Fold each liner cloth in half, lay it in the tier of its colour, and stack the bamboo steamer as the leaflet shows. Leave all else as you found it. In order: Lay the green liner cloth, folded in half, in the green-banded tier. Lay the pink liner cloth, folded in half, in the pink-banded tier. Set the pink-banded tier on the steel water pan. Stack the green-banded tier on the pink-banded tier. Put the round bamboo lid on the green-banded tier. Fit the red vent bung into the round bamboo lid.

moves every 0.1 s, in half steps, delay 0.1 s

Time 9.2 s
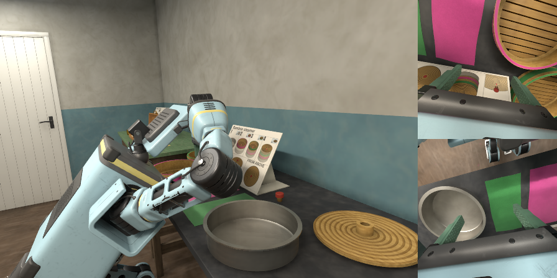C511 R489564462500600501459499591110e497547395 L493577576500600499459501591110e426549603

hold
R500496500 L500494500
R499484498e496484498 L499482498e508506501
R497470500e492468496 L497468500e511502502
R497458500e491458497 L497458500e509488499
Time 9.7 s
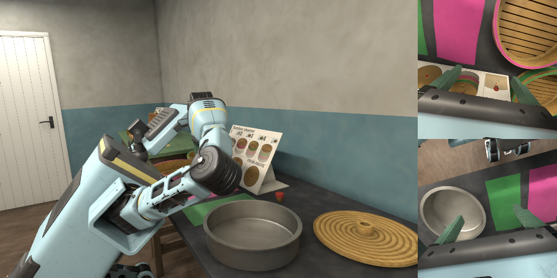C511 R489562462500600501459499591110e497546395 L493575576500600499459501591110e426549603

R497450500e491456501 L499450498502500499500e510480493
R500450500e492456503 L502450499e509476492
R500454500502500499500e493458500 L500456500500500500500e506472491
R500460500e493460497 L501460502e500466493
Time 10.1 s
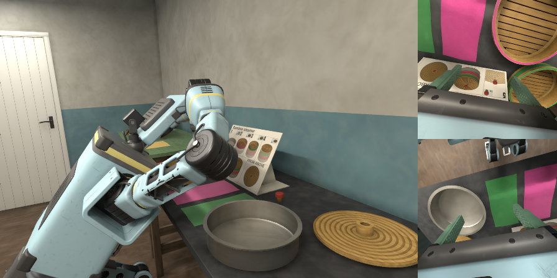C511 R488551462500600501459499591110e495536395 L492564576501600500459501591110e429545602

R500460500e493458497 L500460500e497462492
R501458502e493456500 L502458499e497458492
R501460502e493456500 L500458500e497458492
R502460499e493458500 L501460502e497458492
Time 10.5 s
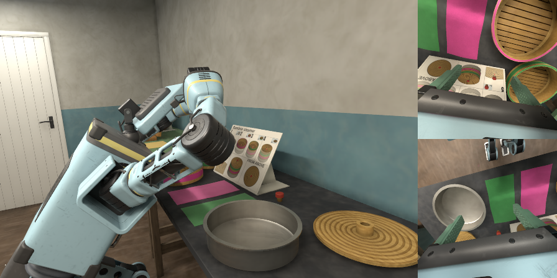C511 R488542462500600501459499591110e493527395 L492555576501600500459501591110e428537600

R502460499e493458500 L501460502e497460492
R501460502e494458502 L502462499e497460492
R501462502e494460502 L502464499e498460494
R500468500498500501500e496462501 L501468502e498464494
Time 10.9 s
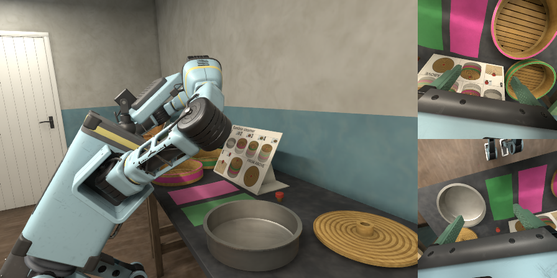C511 R489533462501600501459499591110e492518394 L493546576501600500459501591110e428528598

R502478499e496468498 L501478502e499472498
R503490500 Le498484501
hold
hold
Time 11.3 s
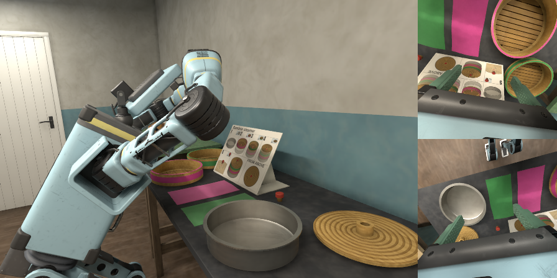C511 R489530462500600501459499591110e491512394 L493543576501600500459501591110e427522598

L500498500
hold
hold
B492499493
L500500500498500501500 B477497480
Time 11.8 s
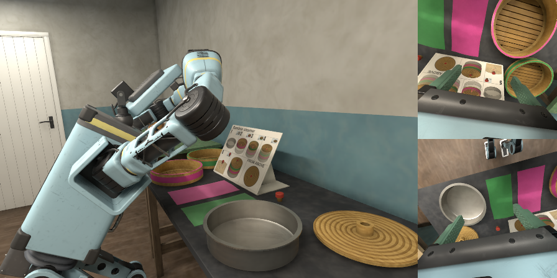C511 R489530462500600501459499591110e491512394 L493543576501600500459501591110e427522598

B462496467
L489490491502500499500 B452496459
B451496457
L500500503 B457496462
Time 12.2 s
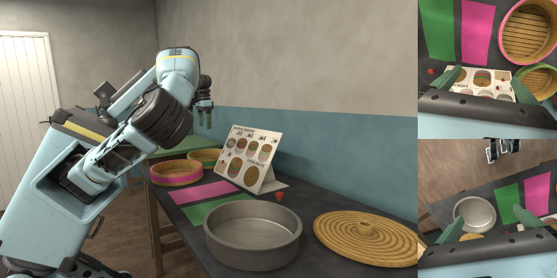C511 R472529442500600501469499595110e471512378 L487542555500600499468501595110e425522586

B471497474
B488498489
hold
hold
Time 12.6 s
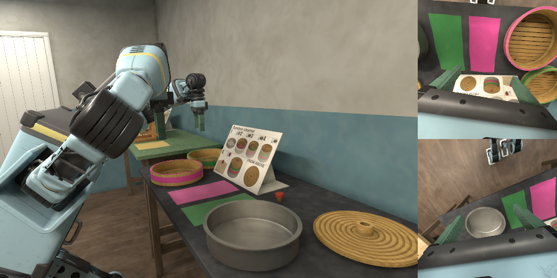C511 R460529431501600501475499597110e451512364 L483542543501600500475501597110e422522576

hold
hold
hold
hold
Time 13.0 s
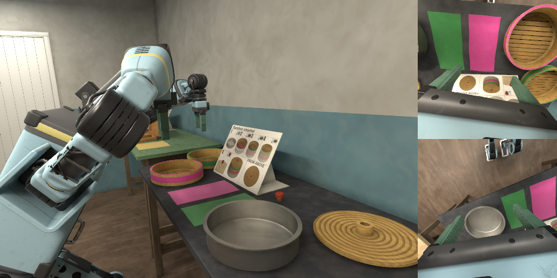C511 R461529432500600501475499597110e452512365 L484542544500600499474501597110e423522576

hold
hold
hold
R508510504500522500497 L501506494500478500497e493488500
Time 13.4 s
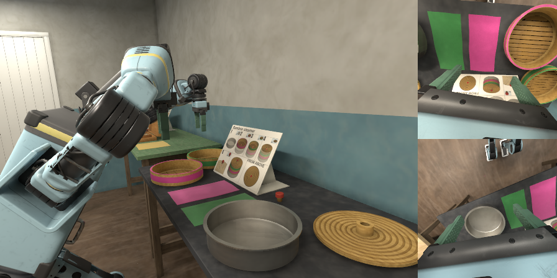C511 R461529432500600501475499597110e452512365 L484542544500600499474501597110e423522576

R520520511500546500500 L503516491500452500492e486474500
R529528517500566500500 L505522487500428500500e483466497
R534534520500580500500 L504526485499412498495e492480499
R535538522502588499500 L505528482499406498500e497494500
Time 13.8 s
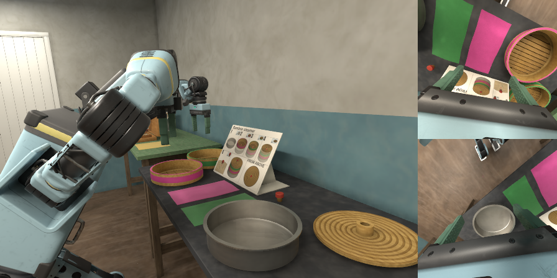C511 R466534434500600500513500599110e452512365 L485546542500600500438501579097e421517576

R538538523502590499500 L506530484499404498494
R538536523502590499483 L506528481500404500500
R536538521500592500479 L505530482500404500495
R536538521500592500500e523518518 L505530482499402498500
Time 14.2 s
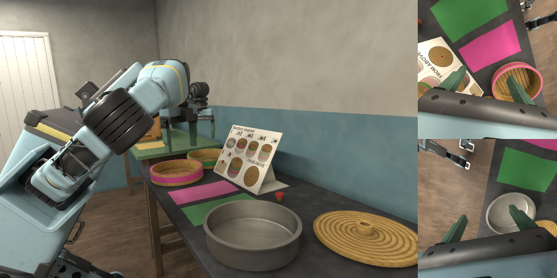C511 R474542439500600501572499570087e453511368 L486552538501600500402501519086e421517575

R536538521500590500495 L505530482499402498495
R538538523500590497500 L506528481500404500500e502492489
R536538521500590497495 L506528481500404500495e504492488
R536538521500590500500 L505528482499402498500e503492491
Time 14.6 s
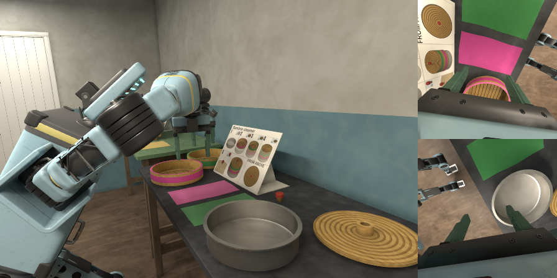C511 R482551444501600500600499509076e457513372 L487559534501600500414501449076e422517574

R536538521500590500494e519512523 L505528482499404498494
R536538524502592499500e522518524 L506528484499404498500
R536538521502590499495 L505530482500402500495
R536536521500590500500 L505528482500402500500
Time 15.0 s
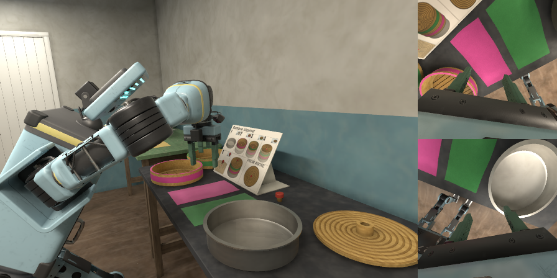C511 R490559449501600500583500444065e461515377 L488565530501600500469501405065e422515571

R536538521500590500495 L506528481499404498495
R535540522499592498500e509498530 L505530482499404498500
R536538521499592498495e507496531 L505530482500404500495e505490479
R536536521502590499500e510500532 L505528482500402500500
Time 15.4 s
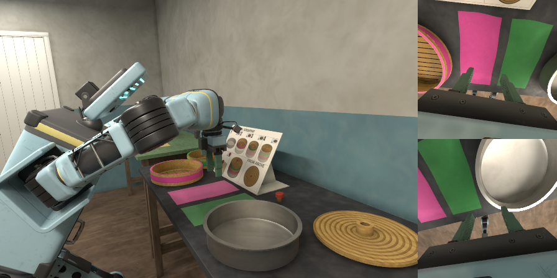C511 R497568453500600499529499404055e463516383 L489572526501600500540500408055e424515568

R536538521502590499495 L506526481500402500495
R536538521500590500500 L505530482500404500500e511504485
R538538523500592500494 L506530484499404498494e513512491
R537538525500592500500 L506530481499402498500
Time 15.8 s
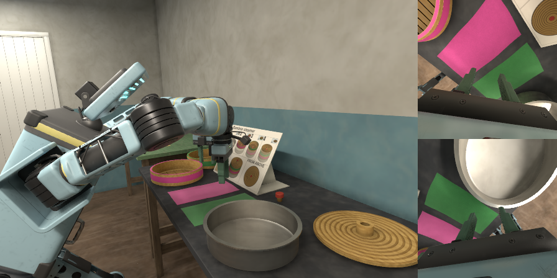C511 R506576458500600500463500407044e466516391 L490578522500600501590500457044e426513564

R532538529499590498496 L509530474500404500496
R520542547499582498500 L517534454500412500500
R507544566502570499500 L524536437500424500500
R494534565502546499500 L524530437500450500500
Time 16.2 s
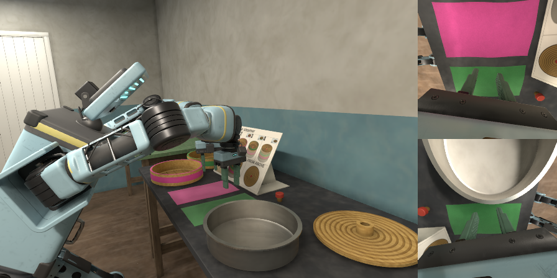C511 R511584466500600500415500447040e469519401 L493585514500600500597500524040e430515558

R488520552500520500500 L521520446500478500500
R488510535500506500500 L514510464
R490506521 L508506480
L504502492
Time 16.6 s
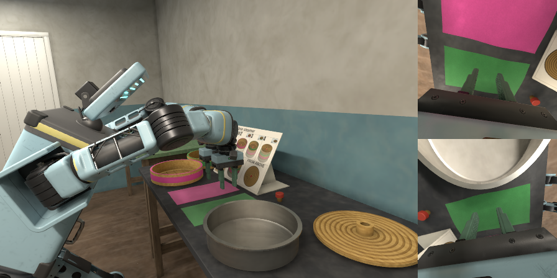C511 R509589476500600500408500461040e470521411 L497589504499600500592500539040e435518547

hold
hold
R501520502 L502518499
R501542502 L506540498
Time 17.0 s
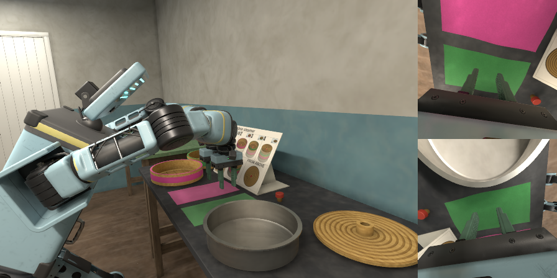C511 R509589477500600500408500461040e470521412 L498589504500600500592500539040e435519546

R502564503e507522510 L511564495
R503576505 L513576494
R502578503 L509578496500500497500
R501574502 L506572498
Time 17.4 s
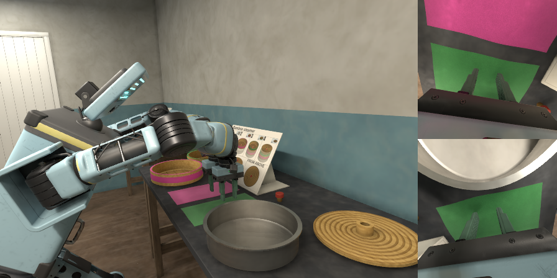C511 R509603478500600500408500461040e471526414 L500603503500600500592500539040e438526544

R500558500 L502558499
R500542500 L500542500
R500528500 L500528500
R500522500 L500522500
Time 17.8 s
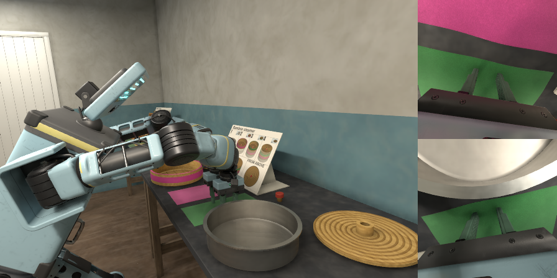C511 R510615478500600500408500461040e473533415 L500615503501600500592499539040e440533543

L500512500
R500510500
hold
hold
R500508500500500500490 L500508500500500500490
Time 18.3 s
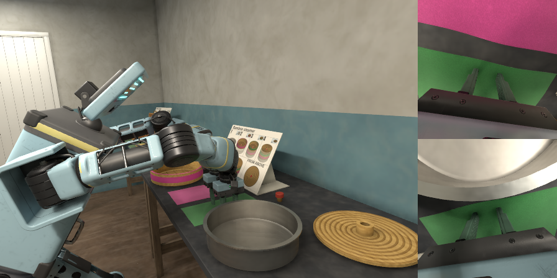C511 R510616478500600500408500461040e473534416 L500616502501600500592499539040e441534543

R500506500500500500490 L500504500500500500490
R500506500500500500490 L501504502500498500490
R503506500500500500490 L501504502500498500490
R503506500500500500490 L501504502500500500494
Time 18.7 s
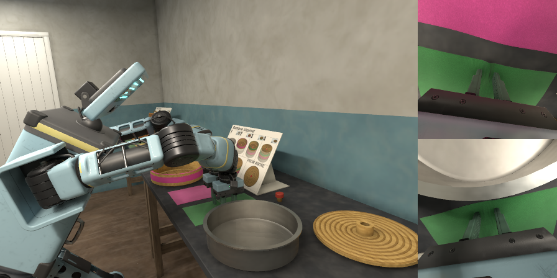C511 R509616478501600500408500461031e473534416 L500616502500600500592500539023e441534543

R500506500500500500496
hold
hold
hold
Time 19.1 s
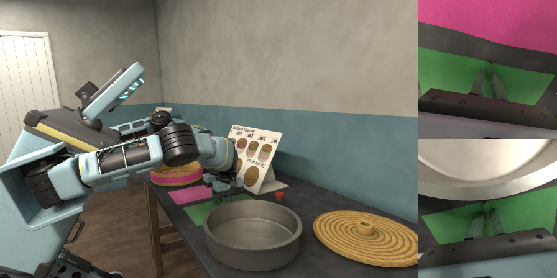C511 R509616478501600500408501461019e473534416 L500616502500600500592500539017e441534543

R503506500501500502491 L501504502500500500491
hold
R502504499500500500497
hold
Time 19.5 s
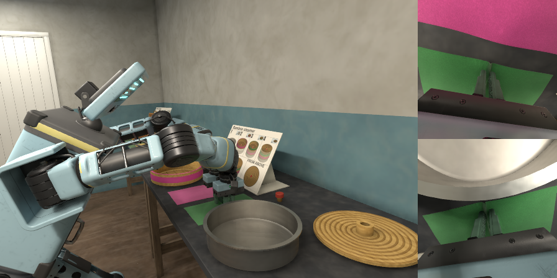C511 R510616478500600500408500461006e473534416 L500616502501600500592500539008e441534543

R500504500500500500495 L501504502500500500495
L501502502
R500500500 L501500502
R500496500 L501496502
R500494500 L501492502
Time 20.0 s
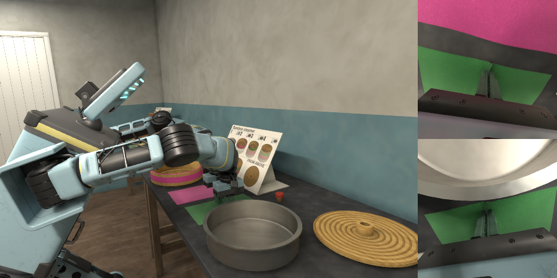C511 R510616478500600500408500461002e473534415 L500616502500600500592500539002e441534543

R500494500
hold
hold
L500500500
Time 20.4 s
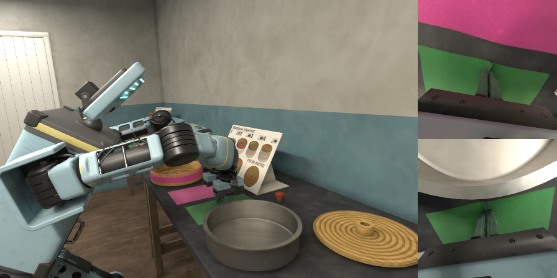C511 R510615478500600500408500461002e473533415 L500615503501600500592499539002e440533543

R500496500 L500496500
R500474500 L500474500
R500446500 L500446500
R499422498 L500422500
R499408498 L499408498
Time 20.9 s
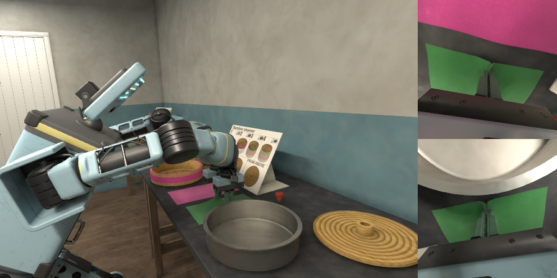C511 R510609478500600500408500461002e473531415 L500609503501600500592499539002e440530544

R500402500 L500402500
R500402500 L500402500
R500402500 L500400500e484454487
R500400500 L500402500
